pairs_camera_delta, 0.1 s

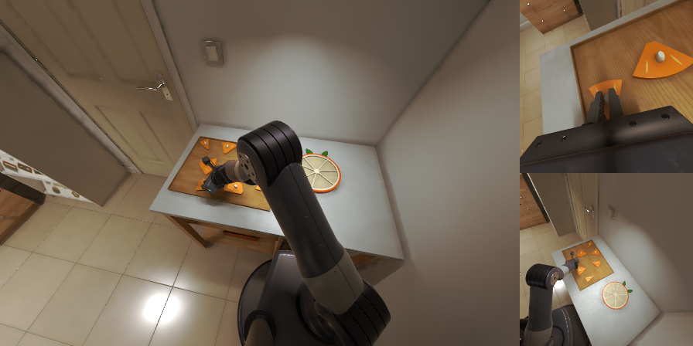R -249 50 787, -66 25 71, 31 -77 56, 11. Base. Camera 699, 0 -58 -81

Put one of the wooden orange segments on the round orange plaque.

position x=+2 y=-8 z=-9 rotation rx=+0.2 ry=+0.3 rz=+0.4 grip=-11
